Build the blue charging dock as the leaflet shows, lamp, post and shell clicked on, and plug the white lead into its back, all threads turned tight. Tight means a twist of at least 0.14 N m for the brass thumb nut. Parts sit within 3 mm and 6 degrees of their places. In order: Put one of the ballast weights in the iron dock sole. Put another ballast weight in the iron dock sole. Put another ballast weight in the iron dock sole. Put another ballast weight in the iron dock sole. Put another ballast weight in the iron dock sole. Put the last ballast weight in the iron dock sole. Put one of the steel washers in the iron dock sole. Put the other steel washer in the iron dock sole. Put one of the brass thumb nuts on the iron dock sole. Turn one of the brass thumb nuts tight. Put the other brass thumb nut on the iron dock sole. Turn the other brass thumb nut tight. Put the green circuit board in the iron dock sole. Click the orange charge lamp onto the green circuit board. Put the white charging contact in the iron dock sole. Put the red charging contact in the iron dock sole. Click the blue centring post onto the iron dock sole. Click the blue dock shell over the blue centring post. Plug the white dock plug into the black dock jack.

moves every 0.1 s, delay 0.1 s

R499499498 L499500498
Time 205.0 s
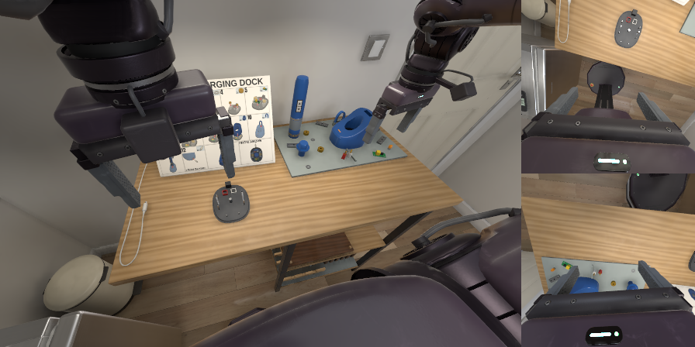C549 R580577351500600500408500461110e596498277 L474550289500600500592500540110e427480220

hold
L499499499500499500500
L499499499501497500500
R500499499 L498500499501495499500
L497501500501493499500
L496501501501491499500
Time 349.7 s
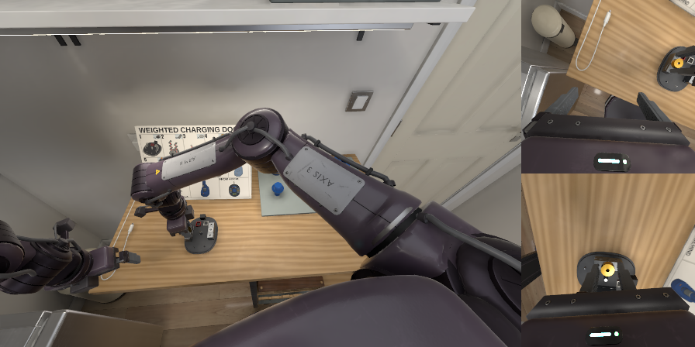C549 R436657324500600500463500593034e503553314 L402637287491597523592500540110e373542213

R502501498500448500500e499503499 Le499499502
R502499500500451500500
R502500498500470500500
R501497500500490500500
hold
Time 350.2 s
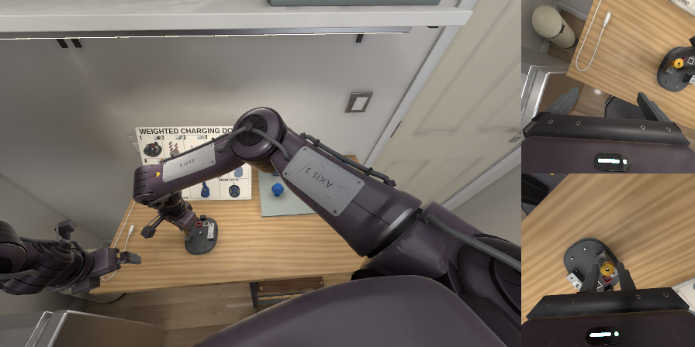C549 R436658323500600500409500541034e502552314 L402638287490597523592500540110e373542213

R502499500500500500467
hold
hold
hold
hold
hold
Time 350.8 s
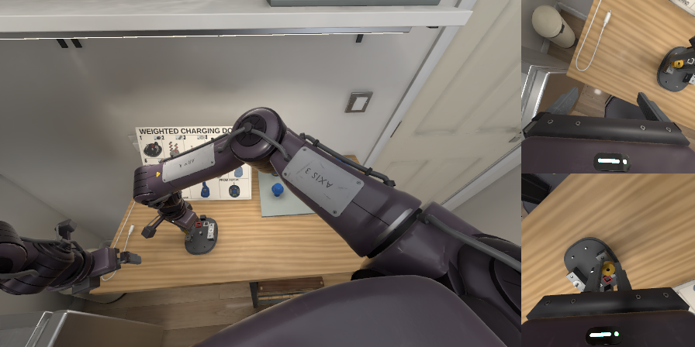C549 R436658323500600500409500541024e502552314 L402638287490597522592500540110e372542213

hold
hold
R501499499500523501500
R501499499500545501500
R501499499500552500500
R501499499500553500500
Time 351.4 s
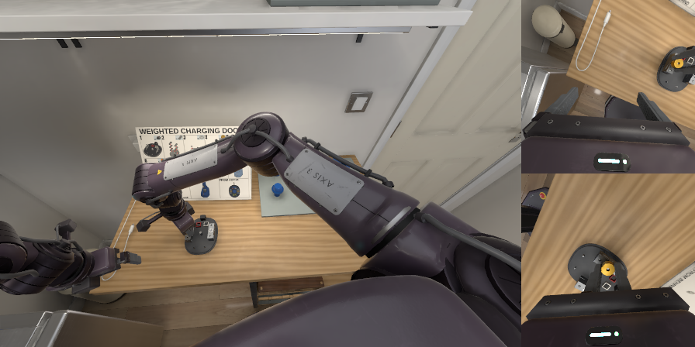C549 R436658323500600500435500576024e503555315 L402638287490597522592500540110e372542213

R501499500500553501500
R501499500500552501500
R501499500500552500500
R501499500500553500500
R501499500501553500500e498508497
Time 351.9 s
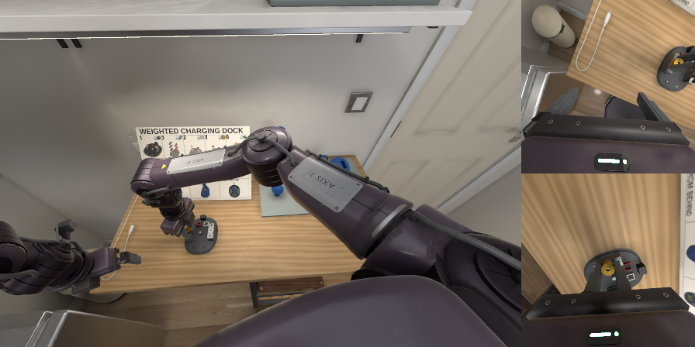C549 R436658323500600500529500596024e505562316 L402638287490597523592500540110e372542213

R501499500501552500500e497501497
R501499500500552500500e499501498
R501499500500553500500e499501498
R502499501501552500500e497499498
R502499501501552500500e499500498
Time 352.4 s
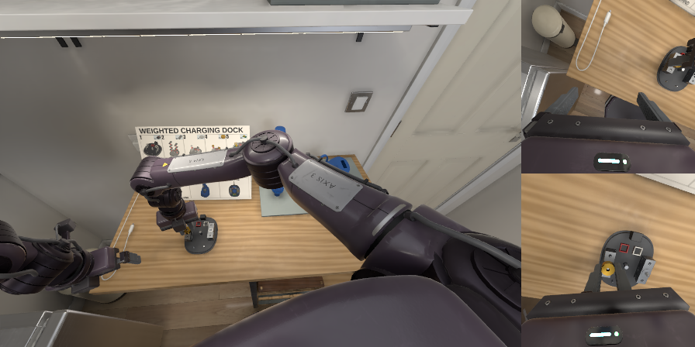C549 R436658323500600500597500526024e506564316 L402637287490597523592500540110e372542213

R502499501500553500500e499501498
R502499501500553500500e496499497
R503499501501552500500e498500498
R503499500500552500500e496502498
R503499500500552500500e497499498
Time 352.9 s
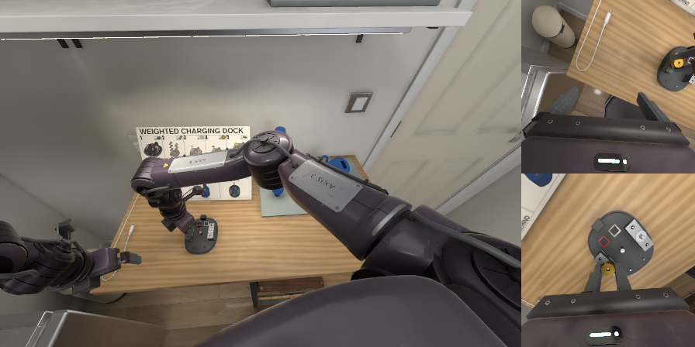C549 R436658323500600500574500432024e506564316 L402638287491597522592500540110e373542214

R503499500500552500500e497500498
R503499500500553500500e497502498
R503499499500553500500e497500498
R504499499500552500500
R503499499500552500500
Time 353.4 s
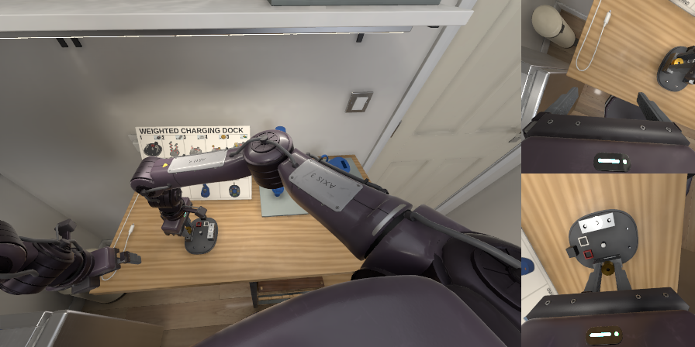C549 R436658323500600500482500402024e506564316 L402638287491597523592500540110e373542213

R503499499500553500500e500508497
R503499498499549500510
R503499498499530500500
R503499498500510500500
hold
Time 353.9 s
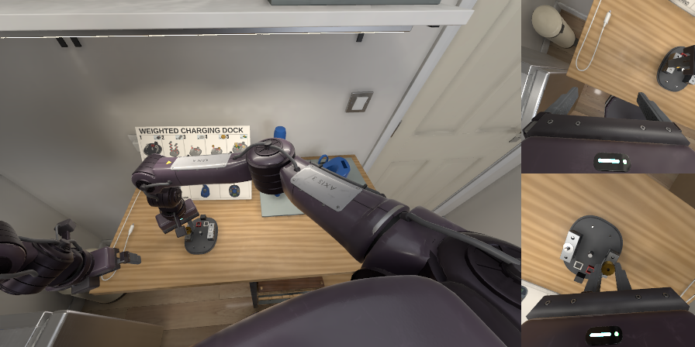C549 R436658324500600500418500443024e507568315 L403637287491597523592500540110e373542213

hold
hold
hold
hold
hold
R502499499500477500500
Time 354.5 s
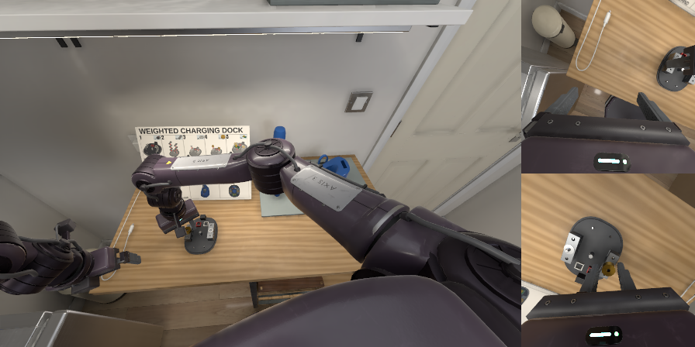C549 R436658323500600500418500443034e507568316 L402637287490597523592500540110e372542213

R502499499500455500500
R501499499500449500500e495485498
R501499499500448500500e492479497
R502499500500448500500
R502499500500448500500
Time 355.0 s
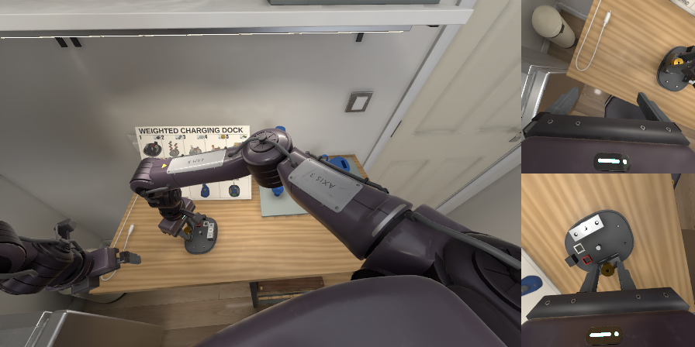C549 R436658323500600500479500402034e505562316 L402637287490597523592500540110e372542213

R502499499500448500500
R502498499500448500500
R502499499500448500500
R502499499500448501500
R502499499500448501500e498497499
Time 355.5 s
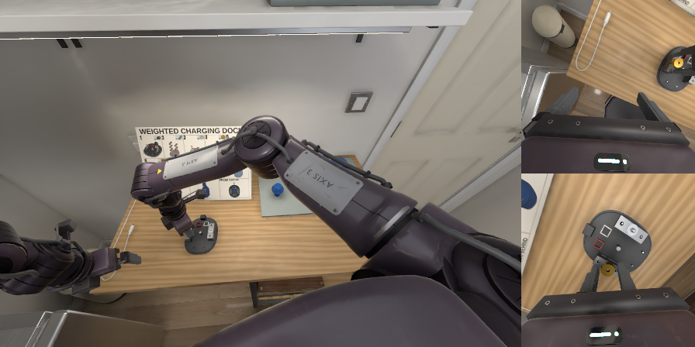C549 R436659323500600500571500430034e503556315 L402638287490597522592500540110e372542213

R502499499501448500500e498502498
R502499500501448500500e497501498
R502499500500447500500e497501498
R501499499500448500500e497502498
R501499499500448500500e496502498
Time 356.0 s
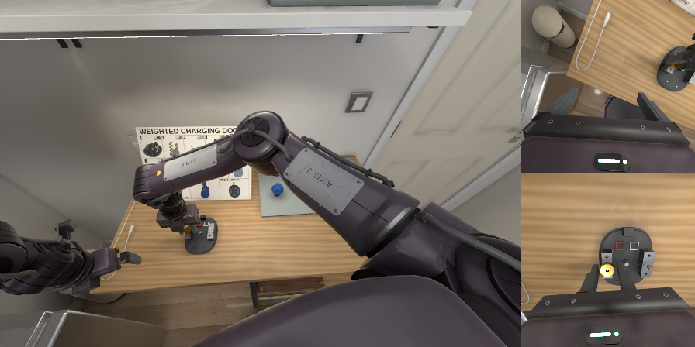C549 R436659324500600500597500523034e503554315 L402638287490597522592500540110e372542213

R502499499500448500500e498502498
R502499499500448500500e498503498
R502500499500448500500e497503498
R502500499500448500500e496501498
R502499499500447500500e497500498
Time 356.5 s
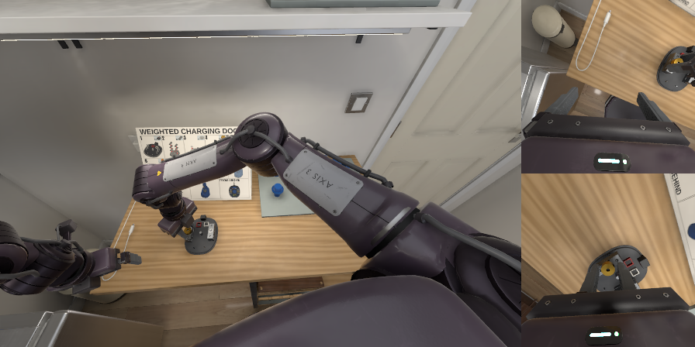C549 R436659323500600500534500594034e502554314 L402638287490597522592500540110e372542214

R501498499500447500500e498502498
R501499500500448500500e498503498
R502499500500448500500e498500498 Le500497503
R502499499500448500500e497499497
R502499499500452501500
